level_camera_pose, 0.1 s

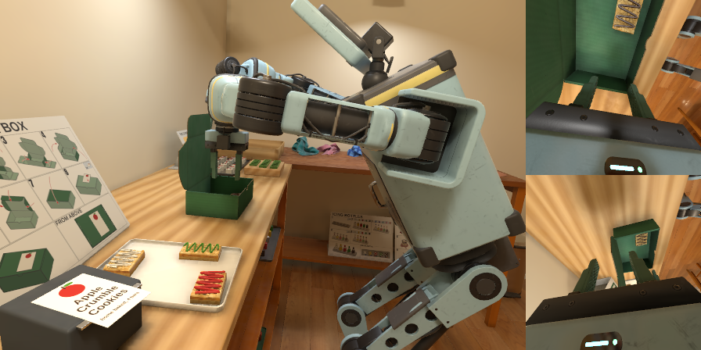R -147 96 1192, -9 94 -32, 98 3 -18, 54. L -92 209 927, 0 100 0, 99 0 -17, 54. Base. Camera 326, 1 22 98, 100 -5 0
R463524548491594468598503482054 L477552482500600500599500483054 B500500500

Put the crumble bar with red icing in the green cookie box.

R463524548492594468598503482054 L475552468500600500599500483054
